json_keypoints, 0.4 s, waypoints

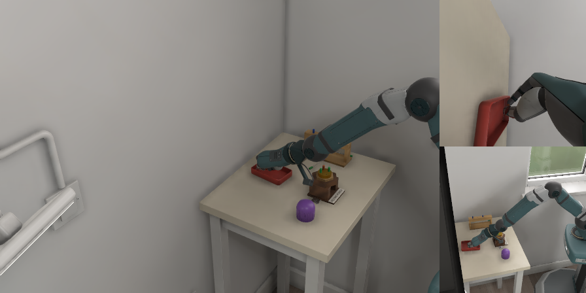R 748 150 39, 59 -34 -73, 60 79 11, 0, tips 16 37 124, 16 57 126, 7 44 65. Camera -292 991 923, 72 -46 -51, -56 -82 -5
{"arm": {"points": [676.6, 191.3, 125.9, 742.0, 142.0, 37.6, 753.9, 157.9, 39.8], "thumb": [15.8, 36.6, 124.1], "index": [16.1, 57.3, 125.6], "middle": [6.5, 44.2, 64.7]}}

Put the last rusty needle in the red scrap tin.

{"arm": {"points": [676.6, 191.3, 126.3, 739.7, 139.2, 37.5, 756.0, 160.8, 40.6], "thumb": [15.8, 30.6, 124.1], "index": [15.1, 63.3, 125.6], "middle": [6.6, 43.9, 72.3]}}
